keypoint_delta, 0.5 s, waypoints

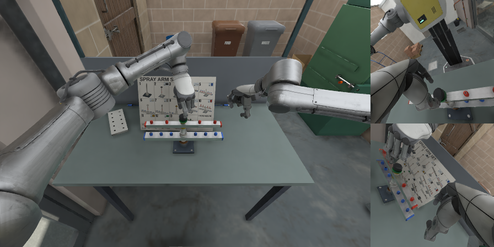R 214 412 484, 0 100 1, -47 -1 88, 28, tips 15 20 122, 17 82 123, 6 47 80, -11 43 71. L -12 414 491, 0 100 0, -38 0 93, 29, tips 13 -20 134, 16 -82 135, 7 -48 80, -10 -44 71. Base. Head -1 45. Camera 655, 0 71 71, 100 0 0

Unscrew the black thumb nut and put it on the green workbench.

R500500500503500496499500504t500500500i500500500m500500500r500500501 L501531501504501497500501506t500499500i500500500m500500500r500500500 B500500500
